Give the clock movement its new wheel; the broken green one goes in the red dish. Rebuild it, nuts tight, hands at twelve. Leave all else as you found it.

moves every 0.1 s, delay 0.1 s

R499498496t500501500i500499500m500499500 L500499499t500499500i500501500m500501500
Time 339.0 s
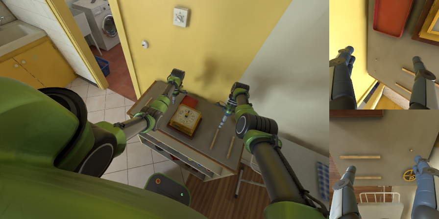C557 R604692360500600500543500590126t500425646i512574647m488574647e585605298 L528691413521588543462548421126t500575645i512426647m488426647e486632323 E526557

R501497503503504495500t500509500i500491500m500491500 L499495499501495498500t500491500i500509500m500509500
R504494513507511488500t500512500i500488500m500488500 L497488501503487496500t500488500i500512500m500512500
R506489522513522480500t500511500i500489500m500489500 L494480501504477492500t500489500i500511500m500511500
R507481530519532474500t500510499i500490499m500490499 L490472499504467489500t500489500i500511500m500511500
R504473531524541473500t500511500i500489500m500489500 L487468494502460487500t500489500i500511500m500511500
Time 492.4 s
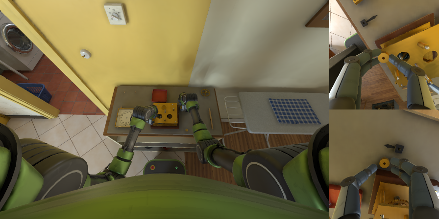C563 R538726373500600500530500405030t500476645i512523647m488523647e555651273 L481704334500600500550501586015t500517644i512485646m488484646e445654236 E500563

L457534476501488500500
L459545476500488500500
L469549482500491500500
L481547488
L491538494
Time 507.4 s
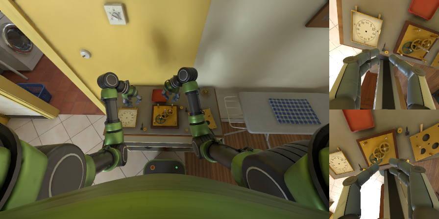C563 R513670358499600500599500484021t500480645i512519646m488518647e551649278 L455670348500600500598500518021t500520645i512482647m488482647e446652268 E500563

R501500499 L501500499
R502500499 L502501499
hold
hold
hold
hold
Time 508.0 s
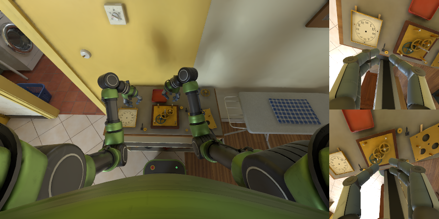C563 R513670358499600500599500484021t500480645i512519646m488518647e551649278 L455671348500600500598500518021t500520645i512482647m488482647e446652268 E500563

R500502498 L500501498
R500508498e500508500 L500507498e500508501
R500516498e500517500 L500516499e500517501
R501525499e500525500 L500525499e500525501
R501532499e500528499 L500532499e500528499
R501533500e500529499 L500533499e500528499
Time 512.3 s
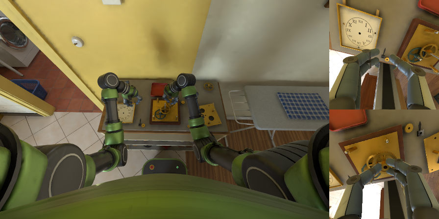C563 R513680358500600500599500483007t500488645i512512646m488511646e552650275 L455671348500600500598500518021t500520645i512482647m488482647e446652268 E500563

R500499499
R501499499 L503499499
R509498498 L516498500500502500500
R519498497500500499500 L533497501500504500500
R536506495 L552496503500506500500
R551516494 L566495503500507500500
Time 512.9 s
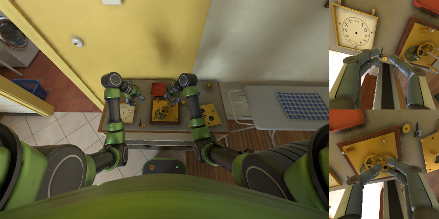C563 R518680357501600500599499483007t500488645i512512646m488511646e553650274 L463670349500600500599500515021t500520645i512482647m488482647e448652269 E500563

R561526492500500499500 L575494504500508500500
R564532492500500498500 L578494504500509499500
R554535493 L578495504500509499500
R541535494 L574497504501508499500
R524531496 L562503503501507499500
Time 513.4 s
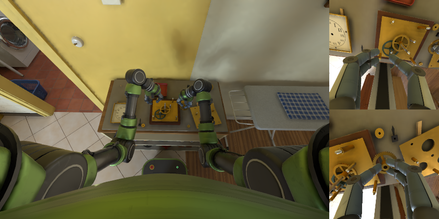C563 R538691356502600500599498483007t500488645i512512646m488511646e557652268 L490669351499600499600501504021t500520645i512482647m488482647e454650274 E500563

R512525497501500499500 L546507501500505499500
R504520498 L527507500500503499500
R501517499t500505498i500495499m500495499
R499511499t500502499i500498499m500498499 L504502499
Rt500499500i500501500m500501500
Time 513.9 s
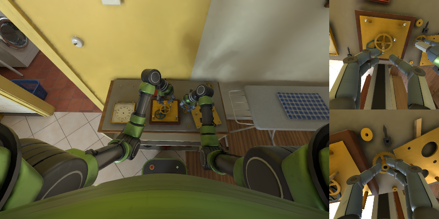C563 R543700355503600501599497483007t500488645i512513647m488511647e559653265 L505671352500600499600500499021t500520645i512482647m488482647e460648278 E500563

Rt500498500i500502500m500502500
R500499499t500497500i500504500m500504500
R500498499t500496500i500504500m500504500
Rm500504500
Rt500497500m500504500
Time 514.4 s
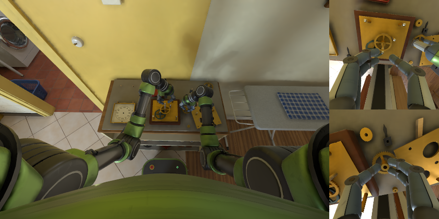C563 R543701355503600501599497483017t500483645i512517646m488516647e559653265 L505671352500600500600500499021t500520645i512482647m488482647e460648278 E500563

Ri500501500
Ri500501500
Rt500499500
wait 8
L499498499
hold
hold
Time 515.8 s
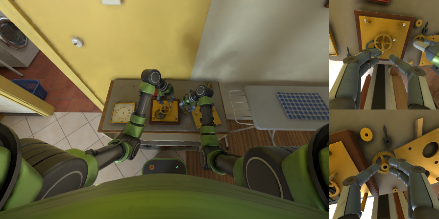C563 R543701355503600501599497483021t500481645i512518647m488518647e559653265 L505671352500600500600500499021t500520645i512482647m488482647e460648278 E500563

hold
hold
R499488499 L500514499
R501478500500501500500 L500529500
R507476507500506500500 L499544500500501501500
R516481517500513500500 L499550499
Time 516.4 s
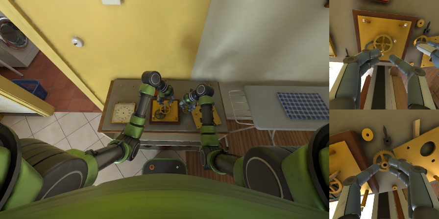C563 R543696355503600501598497482021t500481645i512518647m488518647e559652266 L505677353500600499600500499021t500520645i512482647m488482647e459649276 E500563

R529491532500519500500 L499547499
R540497545500523501500 L499541499
R548502555500526501500 L499531499501500500500
R553503559500529501500 L499523499t500496500i500505500m500505500
R554504560501531500500 L499514499m500506500
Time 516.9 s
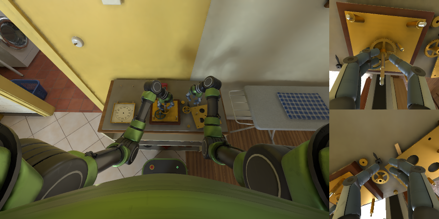C563 R558695373502600499588498453021t500481645i512518647m488518647e563649279 L505693352499600500600501498019t500519645i512482647m488483647e458650272 E500563

R555504560501532500500 Lt500496500i500506500m500506500
R555504560501532500500 L500502499t500496501i500505500m500505500
R554504561501532500500 Lt500496500m500501499
R554504560501532500500 Lt500499499i500502499m500503499
R552504558502531500500 L499498499t500496498i500504498m500505498
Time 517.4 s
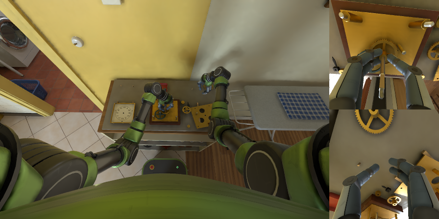C563 R580697397500600498560499420021t500481645i512518647m488518647e571637299 L505695353499600500600501498010t500515646i512488647m488487647e458650272 E500563

R545503550502527499500 L499486499t500493497i500506497m500508497
R536502540502522499500 L499472499t500493497i500506497m500508497
R523500525501514499500 L500459499t500492497i500506498m500508497
L499452499
L499448499i500505499
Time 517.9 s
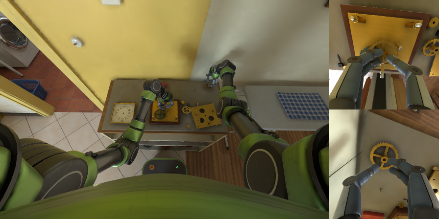C563 R593698412500600499535499406021t500481645i512518647m488518647e577622314 L504685352499600500600501498007t500513645i512490646m488488647e458650273 E500563

L499448499
L499452499
R499499499 L500459499
L500473499
L499485499
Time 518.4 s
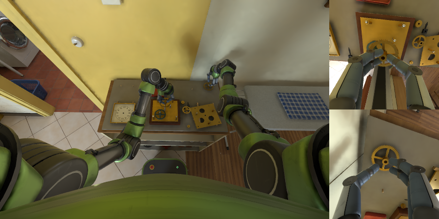C563 R594699413500600499535499406021t500481645i512518647m488518647e577622315 L504668352499600500600501498007t500513645i512490646m488488647e460648278 E500563

hold
hold
hold
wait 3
R498497498
hold
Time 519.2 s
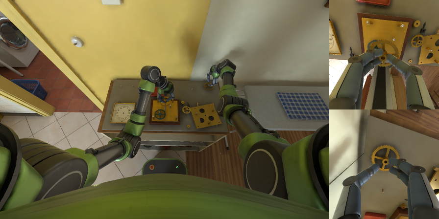C563 R593698413500600499535499406021t500481645i512518647m488518647e577622315 L504666352499600500600501498007t500513645i512490646m488488647e460648279 E500563

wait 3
R499499498
hold
hold
R500508497501498500500 L493493500500496500500
R500516497501496500500 L484491501500490500500
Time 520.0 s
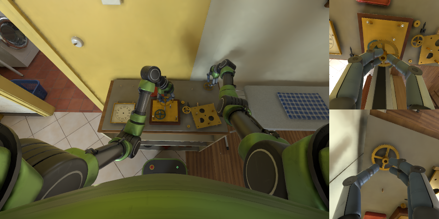C563 R593698413500600500535499406021t500481645i512518647m488518647e577623314 L504666352499600500600501498007t500513645i512490646m488488647e460648279 E500563

R500520497501496501500 L468501504501481501500
R500517498t500503500i500496500m500496500 L453517506501474502500
R499511498500498500500t500504500i500495500m500495500 L440534508501467503500
Rt500504500i500495500m500495500 L434544509501464503500
Rt500504500i500495500m500495500 L432551509501463503500
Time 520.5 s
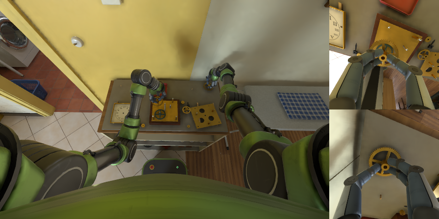C563 R594705412500600500539500408015t500483645i512515647m488515647e579618317 L489671355497600500596502528007t500513645i512490646m488488647e456650274 E500563

Rt500504500i500496500m500496500 L434554509501464503500
Rt500499500i500499500m500499500 L443557508501468503500
R499497498t500502499i500498499m500498499 L455557506501474503500
R499493498t500506498i500496498m500496498 L472549504500483502500
R500486498t500508497i500494498m500495498 L485539501
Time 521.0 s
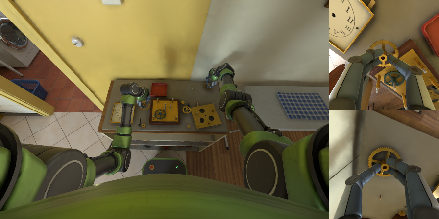C563 R594705412500600500539500408009t500486645i512512646m488512646e579618318 L466695359494600498573506568007t500513645i512490646m488488647e450653262 E500563

R500479498i500495498m500495498 L494528500
R500475498t500507497i500493498m500494498 L498521498t500495498i500503499m500506498
R499480497 L499513498t500498499i500501499m500502499
R499487498 L500507499501499500500t500501500i500499500m500499500
L500501499501500500500t500502500i500498500m500498500
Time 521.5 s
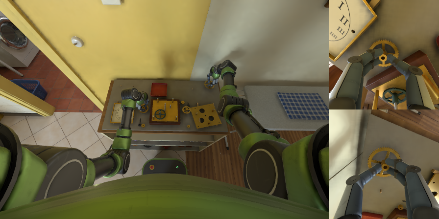C563 R594698412500600500539500408007t500487644i512511647m488511646e578623314 L464703359494600498571506570009t500514645i512489646m488487647e449653261 E500563

Lt500503500i500497500m500497500
L500498499t500504500i500495500m500496500
hold
Lt500501500i500495500m500497500
Lt500501500
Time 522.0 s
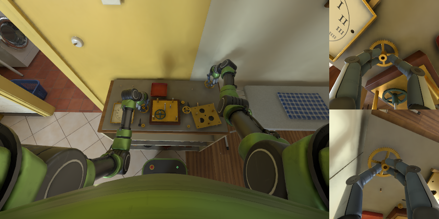C563 R594698412500600500539500408007t500487644i512511647m488511646e578622314 L464703359494600498571506570018t500519645i512484647m488483647e449653261 E500563

hold
hold
L503488497500503500500
L509475495500507499500
L522463489500516499500
L535457482500526498500
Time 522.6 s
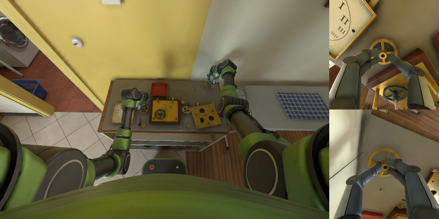C563 R594698412500600500539500408007t500487644i512511647m488511646e578622314 L466699358494600499574505567020t500519645i512482647m488482647e450653261 E500563

L545453477500534498500
L550451474500538497500
L552450473499539497500
L551452474499538496500
L544458477498533497500
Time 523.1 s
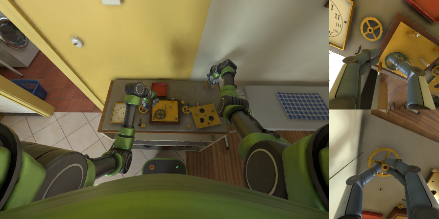C563 R594698412500600500539500408007t500487644i512511647m488511646e578622314 L484681350497600501596503527020t500519645i512481647m488482647e452653265 E500563

L535466482498527497500
L522478488499518498500
L511488493
hold
hold
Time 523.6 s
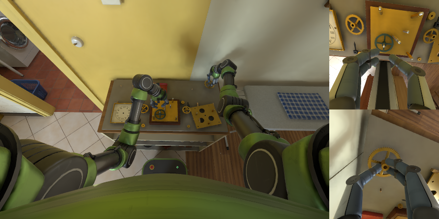C563 R593698412500600500539500408007t500487644i512511647m488511646e578622314 L495670344500600501600500498020t500519645i512481647m488482647e455651269 E500563

hold
hold
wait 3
L499515499
L499532499
L499548498499499500500
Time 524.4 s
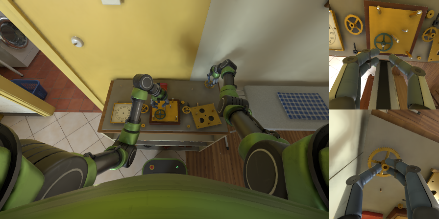C563 R594698412500600500539500408007t500487644i512511647m488511646e578622314 L496672344500600500600500498020t500519645i512481647m488482647e455652268 E500563

L499554498
L499551499
L499545499
L499535499
Rt500506498i500493497 L499526498t500497500i500504500m500505499
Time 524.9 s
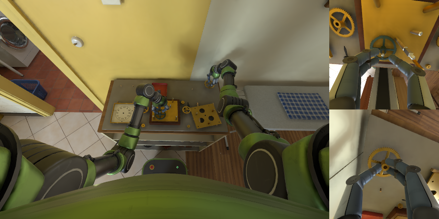C563 R594698412500600500539500408007t500487644i512511647m488511646e578622314 L496691344500600499600500498020t500519645i512481647m488482647e453653263 E500563

L500516498t500496500i500505500m500506499
Li500505500m500506500
L500502499t500496500i500505500m500505500
Lt500496500i500505500m500499500
Lt500499501i500500499
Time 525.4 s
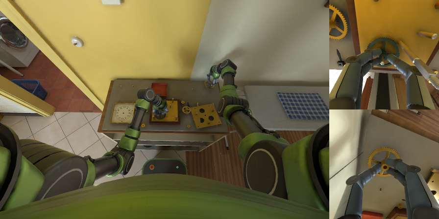C563 R594698412500600500539500408007t500487645i512511646m488511646e578622314 L496697344500600499600500498011t500515645i512487647m488487647e453653262 E500563

L499497499t500498499i500502499m500504499
L499486499t500495498i500505498m500507498
L499473499t500497498i500503499m500505499
L499464500i500503499
L499463499t500496498i500503499m500504499
L499473499m500505498
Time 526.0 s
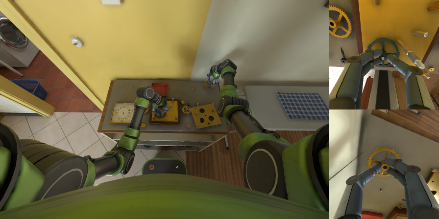C563 R594698412500600500539500408007t500487645i512511646m488511646e578622314 L496691344500600499600500498009t500514645i512488646m488488647e453653263 E500563

L499484499t500495498i500505498m500505498
Lt500494498m500505498
Li500506498m500506498
hold
hold
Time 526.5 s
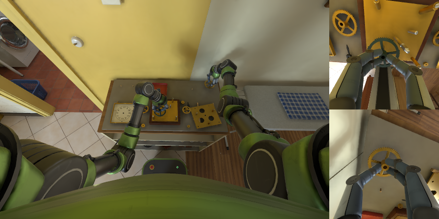C563 R594698412500600500539500408007t500487645i512511646m488511646e578622314 L496684344500600499600500498007t500513644i512488646m488489646e454652265 E500563

R485492489500496500500 L500481499
R469486479500492500500 L500463499
R451480466499487499500 L500445500
R440475458499484499500 L499439502
R434473454499481499500 L497452512500499500500
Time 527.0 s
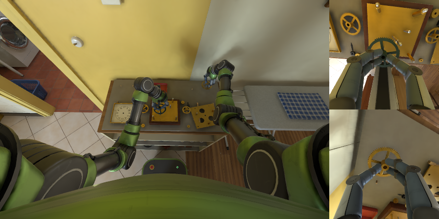C563 R581693404501600500549499413007t500487645i512511646m488511646e571633304 L496670344500600500600500498007t500513644i512488646m488489646e455651269 E500563

R431472452499480499500 L496473526501498500500
R431472452498480499500 L495499544501496501500
R430472452498480499500 L495519559502495501500
R431472452498480499500 L495531568502495500500
R430472452498480499500 L494537572502495500500
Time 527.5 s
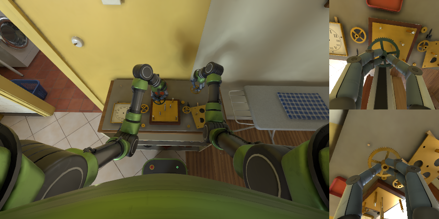C563 R558684388503600499569498428007t500487645i512511646m488511646e563643292 L495668359499600500600501502007t500513644i512488646m488489646e457648280 E500563

R430472452499480499500 L493538574503494500500
R430472452499480499500 L493539574503494500500
R430472452499480499500 L493541573504494500500
R430472452499480499500 L494542568504494500500
R430473452499480499500 L495543552
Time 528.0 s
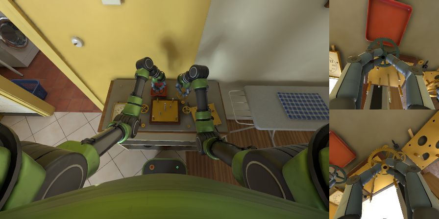C563 R528672367505600500587495451007t500487645i512511646m488511646e553648280 L492685391499600503599500511007t500513645i512488646m488489646e459635302 E500563

R430473452499480499500 L496540533
R431473452499480499500 L498529516
R433475454499481499500
R443486460499483499500 L500506501
R454502468499487499500
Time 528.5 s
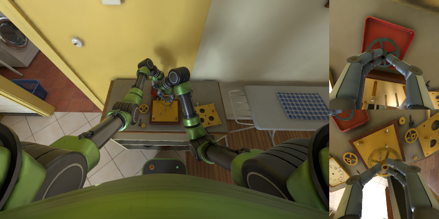C563 R502662349508600501597493475007t500487645i512511646m488511646e545649276 L492696400499600504599500513007t500513644i512488646m488489646e460628310 E500563

R471528480499491500500
R484549489
R494557495
R499552497
R500535498
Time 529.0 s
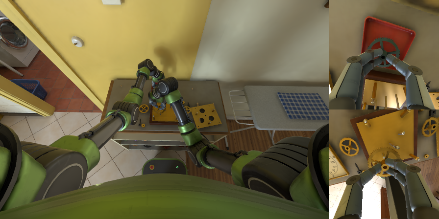C563 R494678344508600500598492483007t500487645i512511646m488511646e546651269 L492696400499600505599500513007t500513644i512488646m488489646e460628310 E500563

R500519498
hold
R500501499
hold
hold
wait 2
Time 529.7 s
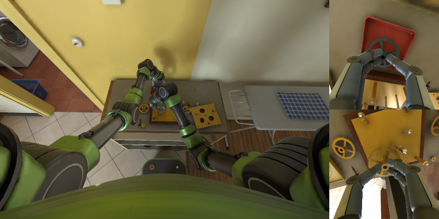C563 R494683344508600500598493483007t500487645i512511646m488511646e547651268 L492696400499600505599500513007t500513645i512488646m488489646e460628310 E500563

R501499500 L501498498
hold
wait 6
R501503497 L501509500500500501500
R502507496499500501500 L501519500500499502500
R502513496 L501523500
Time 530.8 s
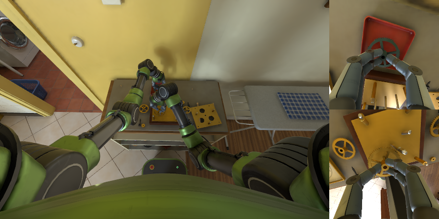C563 R495684344508600500598493483007t500487645i512511646m488511646e547651268 L492698400499600505599501513007t500513645i512488646m488489646e460627311 E500563

R502517497 L501520500t500496498i500504498m500504498
R501523498 L501512499t500498499i500501499m500501499
R501528498 L500506499t500501500i500499500m500499500
R500527498 L500500499t500502500i500498500m500498500
R500523498 Lt500504500i500497500m500497500
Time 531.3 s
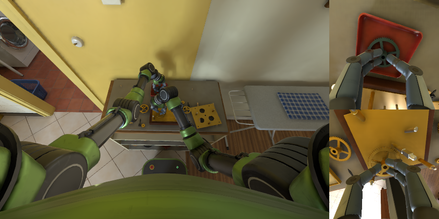C563 R495692344507600499598493483007t500487645i512511646m488511646e549652266 L492704400497600505599502514009t500514645i512487646m488488646e461625313 E500563

R500514499 L500498498t500504500i500496500m500496500
Lt500502500m500497500
L500498498t500501500i500497500m500496500
Lt500501500
Lt500501501
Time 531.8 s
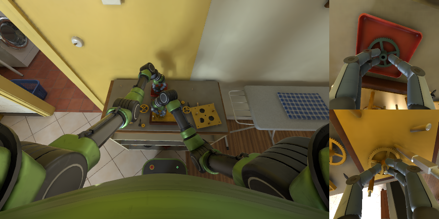C563 R495697344507600499598493483007t500487645i512511646m488511646e549652265 L492704400497600505599502514018t500518645i512483646m488483646e461625313 E500563

Lt500501501
R500500499t500505499i500495498m500496499 L500497499
Rt500502499i500498499m500499499 L500487499
Rt500499500i500501500m500501500 L499477497
Rt500498500i500502500m500502500 L494475490500494500500
R500496499t500497500i500503500m500503500 L487481479499488500500
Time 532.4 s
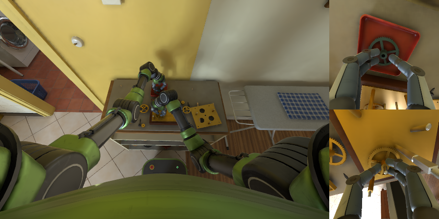C563 R495697344507600499598493483008t500486645i512512647m488512646e549652265 L492701401497600505599502514020t500519646i512482646m488482646e461626312 E500563

R500483498t500496500i500504500m500504500 L476488463499483499500
R500467499i500504500m500504500 L467493449498479499500
R500448499i500504500m500504500 L460496438498476499500
R502436499t500499500 L456498433498473499500
R509435501t500499500 L456499431498471499500
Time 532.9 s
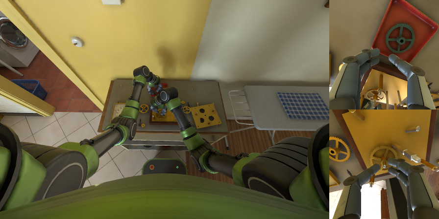C563 R495687344507600500598494483018t500482645i512517647m488517646e548651267 L481696384498600502592501539020t500519646i512482646m488482646e454645287 E500563

R520443503 L457499433498471498500
R537464507500500501500 L463499442498474499500
R552486511500500502500 L471499454499479499500
R564506513500500503500 L482500470499487500500
R570519515
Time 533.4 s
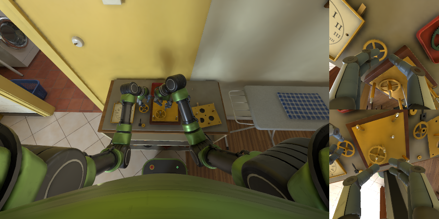C563 R507670347505600500598495483020t500481645i512518647m488518646e551651271 L466696361500600500573500568020t500519646i512482646m488482646e450653263 E500563

R572525515500500503500
R572529515
R568535513500500502500
R560541512500500502500 L500499499500500500500
R543543508
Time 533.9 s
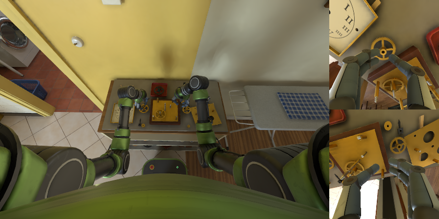C563 R534681353501600500599499483020t500481645i512518647m488518646e558652268 L465696359499600500571501571020t500519646i512482646m488482646e449653261 E500563

R527540504
R513528501
hold
hold
hold
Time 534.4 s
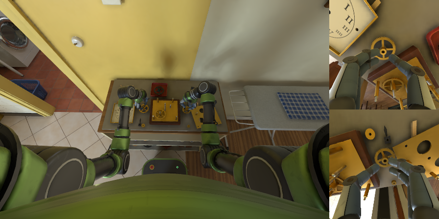C563 R543694355500600499599500483020t500481645i512518647m488518646e559652267 L465696359500600500571501571020t500519646i512482646m488482646e449653261 E500563

hold
hold
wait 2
R500509500501500500500 L499509499
R500517500 L499518499
R500521500 L499522499500500499500
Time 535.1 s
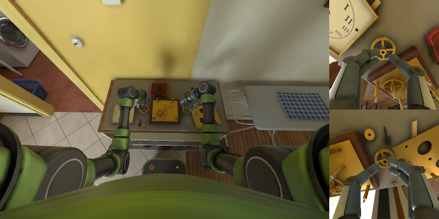C563 R543696355500600500599500483020t500481645i512518647m488518646e559652266 L465698359499600499571501571020t500519646i512482646m488482646e449653261 E500563

R500518500t500503500i500496500m500496500 L500519499t500496500i500503500m500504500
R500512500t500504500i500495500 L500512499t500495500i500504500
Rt500504500i500495500m500496500 Lt500495500m500505500
Rt500504500i500495500m500495500 Lt500495500i500504500m500505500
Rt500504500i500496500 L500500499i500504500m500505500
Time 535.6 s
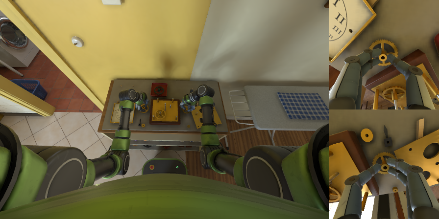C563 R543701355500600500599500483011t500485645i512513647m488514647e559652266 L465703359500600499571500571011t500514646i512486646m488486647e449653260 E500563

Rt500501500i500499500m500499500 Lt500499500i500501500m500501500
R500498499t500503499i500498499m500498499 L500499499t500496498i500501499m500502499
R500493499t500505498i500497498m500497498 L500494499t500493497i500503499m500504498
R500487499 L500487499t500491496i500505498m500506497
R500480499t500506498i500495498m500495498 L500480499
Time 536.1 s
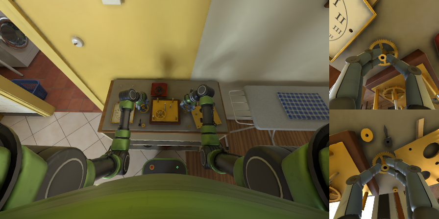C563 R543700355500600500599500483008t500487645i512511646m488512646e559652266 L465702359500600499571500571007t500512645i512487646m488487646e449653260 E500563

R500476499t500505498 L500476499i500506497m500507497
R500481499t500505498 L500481499
R500488499t500506498i500494499m500495499 L500488499i500506498m500507498
Rt500507497i500494498m500494498
hold
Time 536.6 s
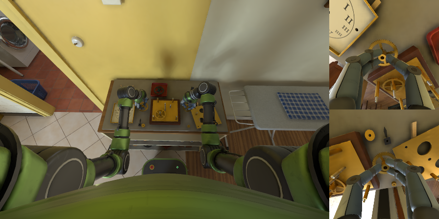C563 R543694355500600500599500483007t500487645i512511647m488512646e559652267 L465696359500600500571500571007t500511645i512487646m488487646e449653261 E500563

hold
L503481499
L509463498500502500500
L525446495500512501500
L542441492499523501500
